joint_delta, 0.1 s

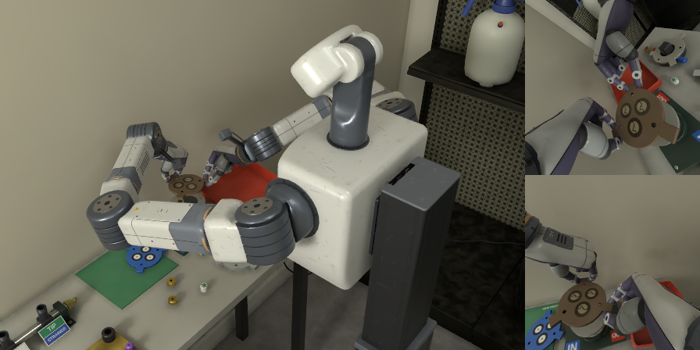R joints 68 45 -94 122 18 -69 135, 534 -85 169, 28 53 -80, 87 -49 -3, 5, tips 16 32 124, 16 60 125, 7 45 62, -10 42 56, -22 42 51. L joints 74 19 -81 75 86 -53 -44, 622 -30 170, 26 3 -97, 0 100 3, 5, tips 16 -33 124, 17 -61 125, 6 -45 62, -10 -43 55, -22 -42 51. Torso joints 765. Base. Camera -473 859 1227, 52 -60 -61, -76 -65 -1

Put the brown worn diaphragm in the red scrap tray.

R517505516517530484487495t503520493i504480492m500499501r500499501l501500500 L516503509511505482511495t502478492i501520492m500500500r500500500l500500500 B500500500
